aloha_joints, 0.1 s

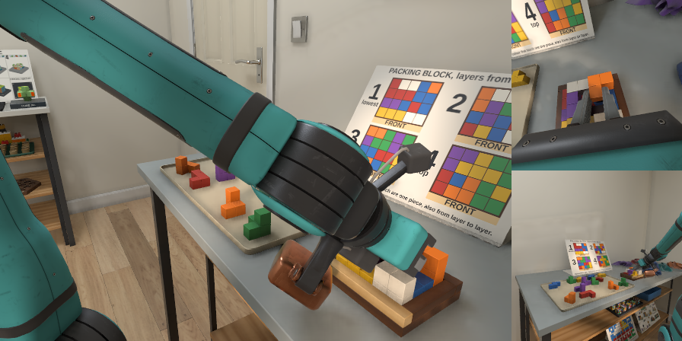R joints 62 -20 139 61 40 91, 388 -348 61, 74 -20 -65, -26 -97 0, 20. Camera -19 -463 321, 68 64 -35, 68 -73 0
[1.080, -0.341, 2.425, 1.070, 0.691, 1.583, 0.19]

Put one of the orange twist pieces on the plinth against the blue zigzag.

[1.078, -0.333, 2.431, 1.086, 0.683, 1.564, 0.00]
